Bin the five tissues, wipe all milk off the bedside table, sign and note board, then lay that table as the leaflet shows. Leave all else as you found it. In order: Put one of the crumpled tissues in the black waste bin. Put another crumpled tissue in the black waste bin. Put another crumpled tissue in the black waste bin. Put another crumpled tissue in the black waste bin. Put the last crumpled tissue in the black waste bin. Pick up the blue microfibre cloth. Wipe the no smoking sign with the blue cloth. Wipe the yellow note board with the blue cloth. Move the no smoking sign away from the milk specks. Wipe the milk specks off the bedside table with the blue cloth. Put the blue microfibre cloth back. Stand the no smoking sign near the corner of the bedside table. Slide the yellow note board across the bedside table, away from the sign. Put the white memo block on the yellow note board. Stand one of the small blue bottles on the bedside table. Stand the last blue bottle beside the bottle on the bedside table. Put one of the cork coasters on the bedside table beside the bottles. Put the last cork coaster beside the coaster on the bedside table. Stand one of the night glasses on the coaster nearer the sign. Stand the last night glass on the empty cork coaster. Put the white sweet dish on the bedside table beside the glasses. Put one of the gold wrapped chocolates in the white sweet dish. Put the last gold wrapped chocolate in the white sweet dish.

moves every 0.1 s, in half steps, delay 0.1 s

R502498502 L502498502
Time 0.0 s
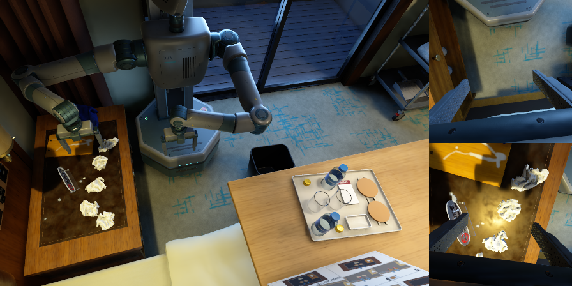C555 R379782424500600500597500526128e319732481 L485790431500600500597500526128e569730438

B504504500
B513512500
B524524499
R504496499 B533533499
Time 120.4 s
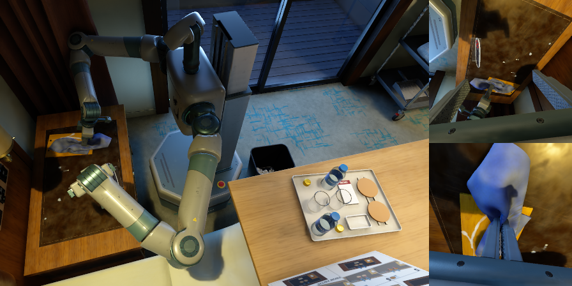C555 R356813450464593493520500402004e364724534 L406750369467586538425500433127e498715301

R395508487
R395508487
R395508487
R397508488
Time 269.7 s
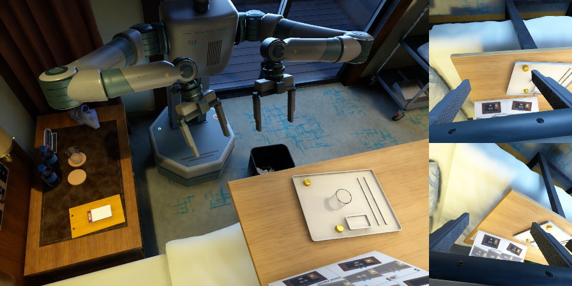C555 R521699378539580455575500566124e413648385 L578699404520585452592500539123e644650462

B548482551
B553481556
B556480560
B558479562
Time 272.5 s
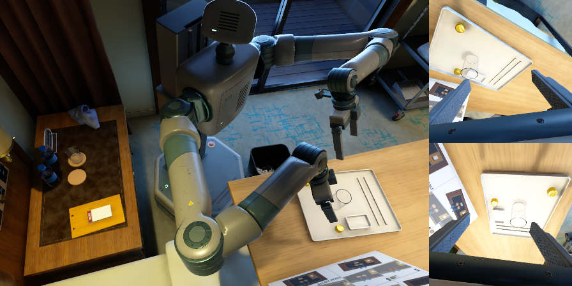C555 R613704336553585498492507599117e508654289 L639699387541585468562500579123e669650470

R560528503488432512500e553520509
R559528502488432510500
R559528502488432510496
R557528502488432510500
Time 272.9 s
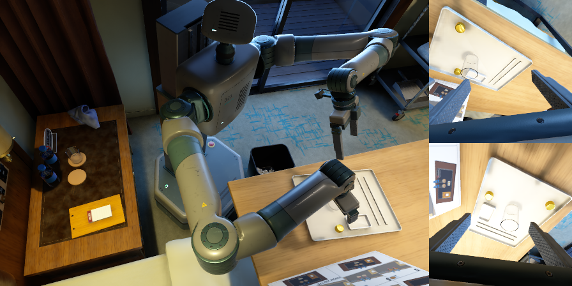C555 R624709336544589513453511588113e517658291 L639699387541585468562500579123e669650470

R557530502488432512500 L498500498500502500494
R557530500488432512500 L499506482504510503500
R559530498488434512497 L500516464507520505487
R562530497488434512500 L501526437512532510500
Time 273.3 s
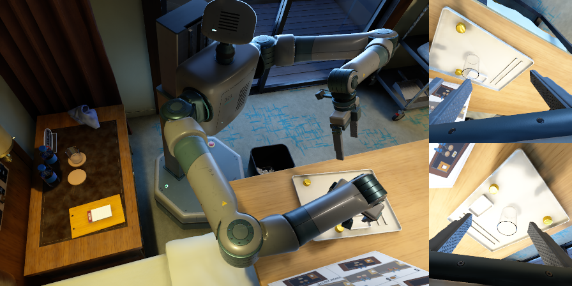C555 R634715335530593522421511561110e533662296 L639700384538586467566499575104e669651469

R562532497488434512500e609514564 L500536419516542513487
R564532495488432510500e615512575 L501540405520548516500
R564534493488432510500e618512588 L502542399520550516497
R566534493488434510500 L501540401518548513500
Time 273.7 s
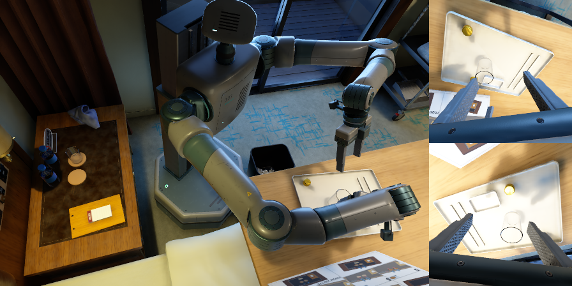C555 R645721334513596525403506524110e552665308 L639707369522593470583498556088e668657460

R564532493488440510500 L502536407516542513500
R554526495488450508500 L501530425512534510500
R540520495491460506500 L500522443509526508500
R521510496493476503500 L498512465
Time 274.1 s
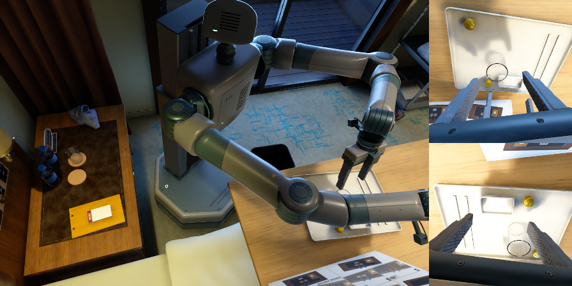C555 R656726333499597523400501492110e571667326 L640713355509596475593500536088e666661448

R509504497
hold
L498498500
R498498500498500500500
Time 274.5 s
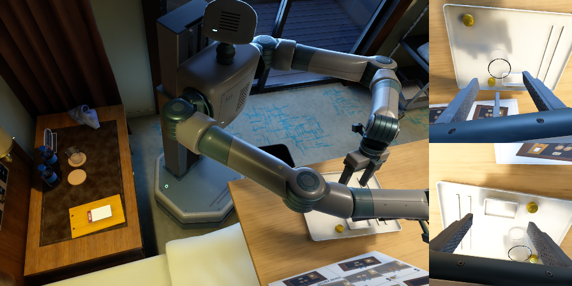C555 R657727332497598521401500487110e574667330 L639714352508597476594500533088e665662446

hold
hold
R495516503500500500497 L498520500500500500497
R497534506500500500492 L497542495500500500493
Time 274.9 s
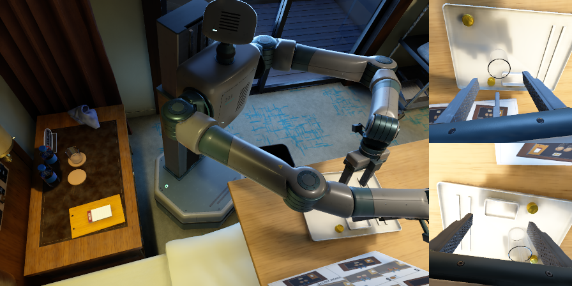C555 R657727332497598520401500487107e574667330 L640714352509597475594500533085e666662446

R499556508 L499568492
R501564508 L500582490
R499564508500500498500 L499578492e501546492
R497556506 L499568494e499536492
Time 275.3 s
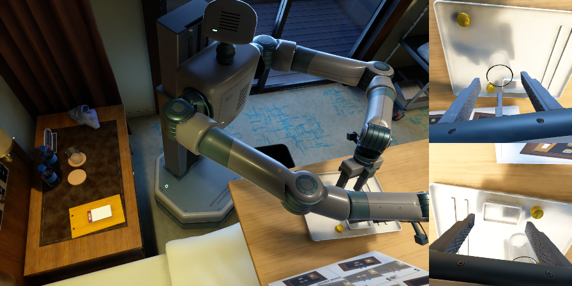C555 R658738333497598521401500487102e574674329 L640727351508597476594500533081e666670445

R497544506e505524505 L499554494
R497536506 L499544494
R497522504 L500526498
hold
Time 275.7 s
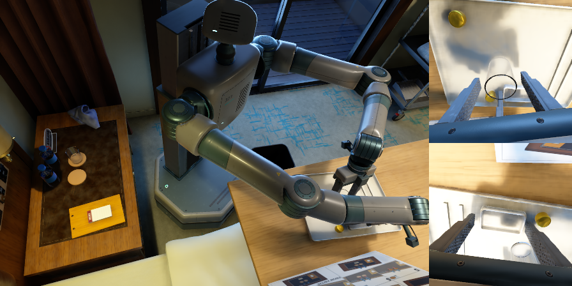C555 R658745334497598521401500487102e574677329 L640736350508597476594500533081e666674445

L498502500
R496498501500500500481 L498498500500502498468
hold
hold
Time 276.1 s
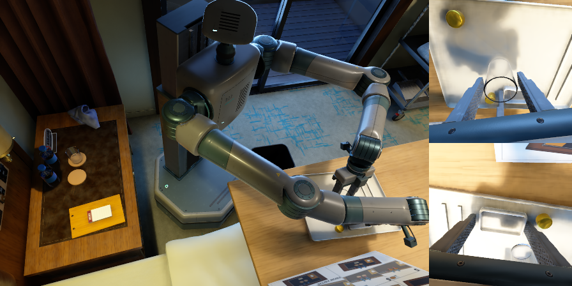C555 R658745334497598521401500487089e574677328 L640736350509597476595500533056e666674445

hold
hold
R498498502500500500493 L498498502500500500492
hold
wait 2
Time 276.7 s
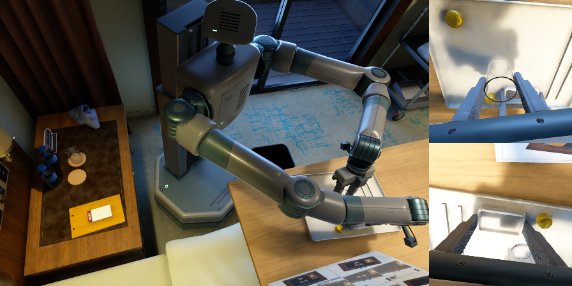C555 R658745334497598521401500487089e574677329 L640736350509597476595500532056e666674445

hold
hold
R494498501
hold
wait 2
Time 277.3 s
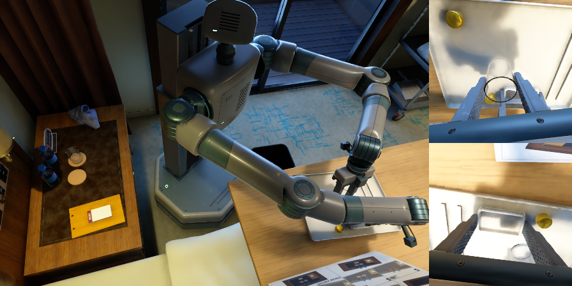C555 R657745334497598521401500487089e574677328 L640736350509597476595500532056e666674445

L498470500
R496494501 L495444503
R496472501 L486420524498504500500
R494446501500502498500 L473420552500510500500
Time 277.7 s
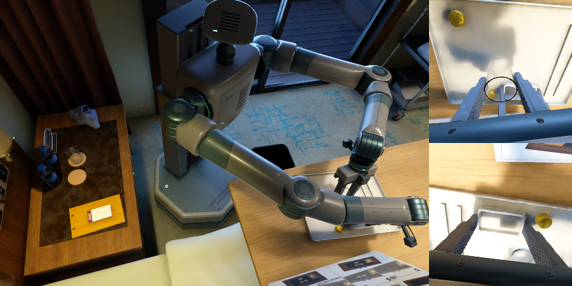C555 R657745334497598521401500487089e574677328 L640729351509597476595500532056e666670445

R472426507500510498500 L459434584500518500500
R447424515500518500500 L449452605500524500500
R417442520500528500500e419468408 L444468612500526500500
R398464525502532500500e409474405 L444476610502526502500
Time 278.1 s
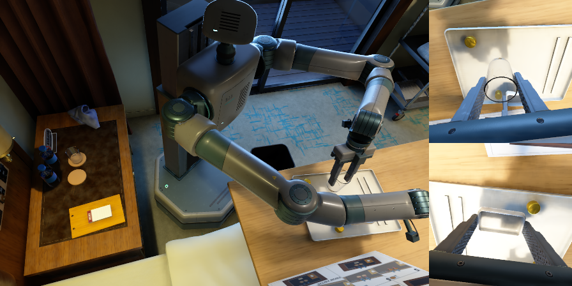C555 R651733336500598520400501496089e565670318 L633720367506596473598500520056e669666458

R383480530502536500500 L444478610502526500500
R372484532504540503500 L444476612502526500500e508486579
R366484535504544503500 L449478607502524500500e505486574
R364484535504544503500 L456482588502520500500e505490564
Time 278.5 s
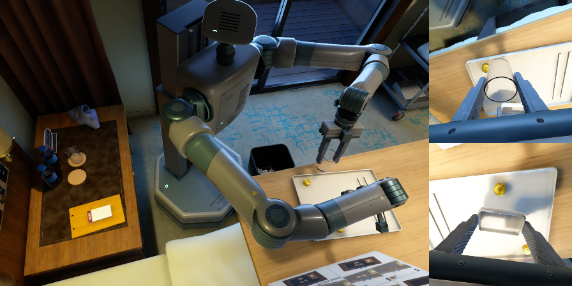C555 R631730342505598520402501519089e546666303 L624716386502596473600499506056e672664472

R363484537502544500500 L469488561502514502500
R364484535502544502500
R364486535502544502500 L494496511502504500500
R364484533502544502500e405480463
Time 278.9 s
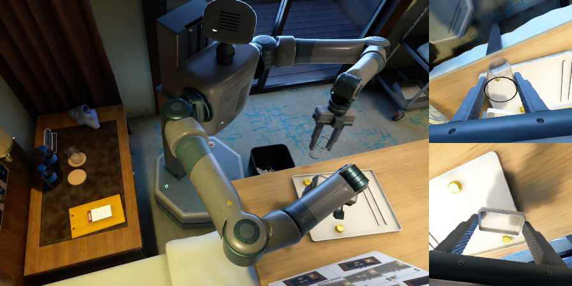C555 R608728348510598518410502544089e527663294 L621715393499596474600500499056e672663477

R366484533502544502500e408474469
R368484534502542502500e411476474
R383488530502538502500e424482480 L498498502
R406490526502530502500e442488486
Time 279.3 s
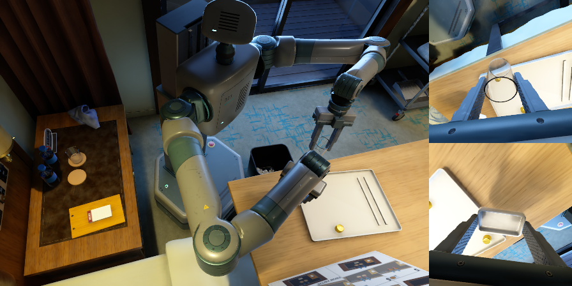C555 R586725354515598515424502565089e512659289 L621715393500597474600500499056e672663477

R436494517502520502500e461492491
R466496510
hold
hold
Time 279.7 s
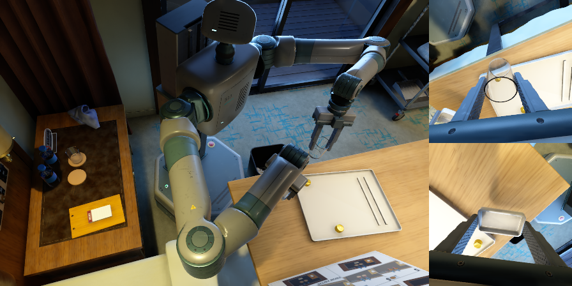C555 R578725356515598514430500572089e507658289 L621715393500597474600500499056e672663477

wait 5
R500498502
hold
hold
B498501497
B492503489
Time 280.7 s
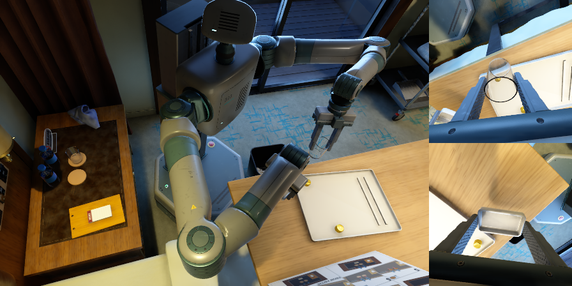C555 R579725357515598514430500572089e507658289 L621715393500597474600500499056e672663477

B483506477
R495496503500502498500 B474509465
B465513454
B458516444
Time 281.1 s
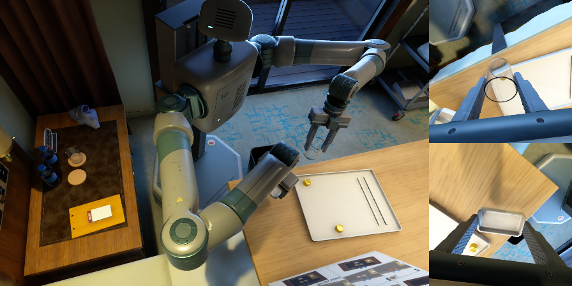C555 R570725358516598514435500576089e494657295 L614715392498597474600500493056e670663473

B453519435
B449521429
B445523424
B443524421
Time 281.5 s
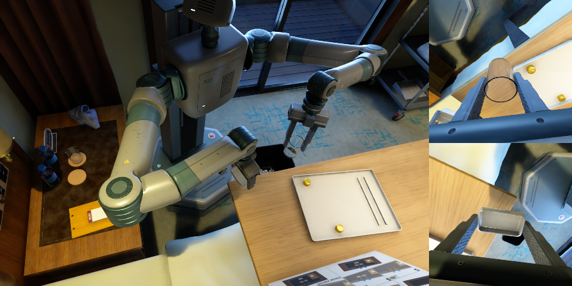C555 R539725370519598510453500588089e446658329 L590715394493597475596500472056e660663460

B443524420
B444523422
B447522426
B451521431
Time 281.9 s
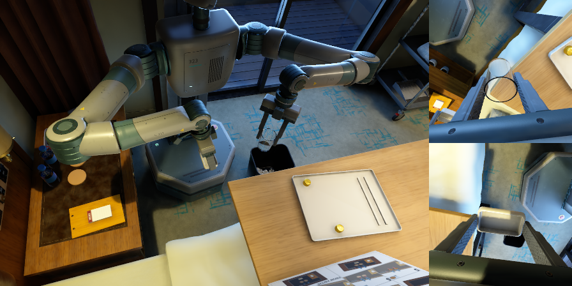C555 R512724388521598506472500596089e417658361 L567715401488597477588500453056e651663451

B456518438
B461515446
B469512457
B477509468
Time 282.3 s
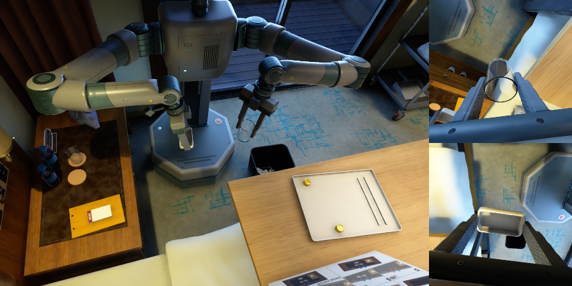C555 R491725410521598501492500600089e391658405 L547715412484597480577500436056e639663444

B486505480
B495502491
B506501490
B517501479
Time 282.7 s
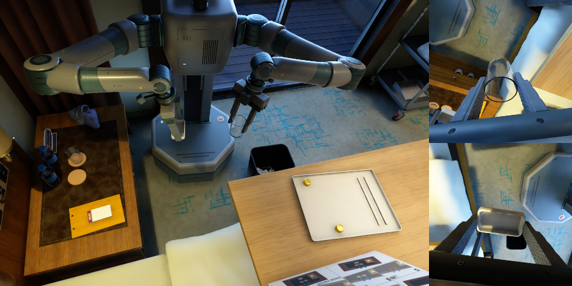C555 R486724416521598500497501600089e387658413 L542715415483597481574500432056e636663441

B528502463
B537503450
B545504439
B550504432
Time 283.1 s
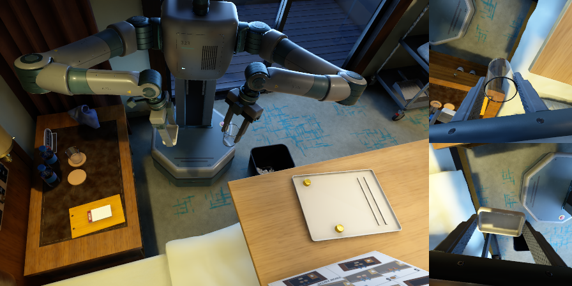C555 R477725407521598498507500600089e379658415 L533715401481597483567500425056e629663419

B553504427
B553503426
B552503429
B547503435
